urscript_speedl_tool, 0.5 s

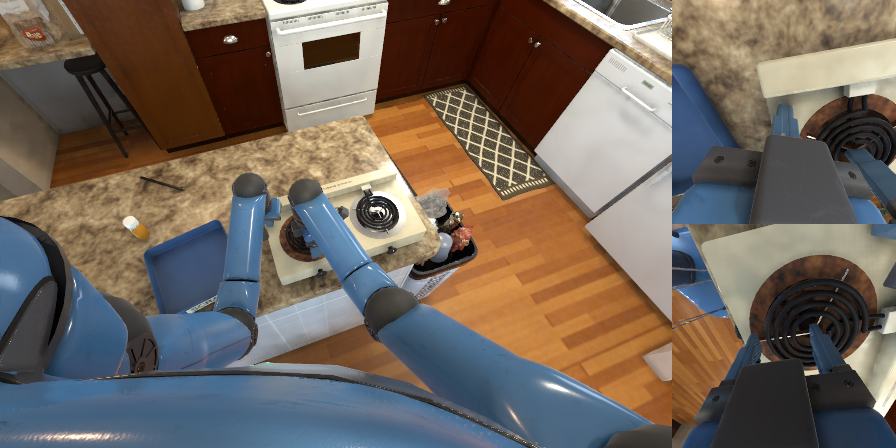R -69 767 409, 0 100 0, -34 0 94, 69. L -199 776 485, 0 98 21, 100 0 0, 0. Base. Camera 866, 0 85 52, 100 0 0

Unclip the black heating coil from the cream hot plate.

speedl(in_tool([-0.001, -0.005, 0.001, 0.00, 0.00, 0.00]), a=5) # right
rq_move(141) # right
speedl(in_tool([-0.002, 0.000, 0.011, 0.00, 0.00, 0.00]), a=5) # left
rq_move(254) # left
set_base([0.000, 0.000, 0.000])
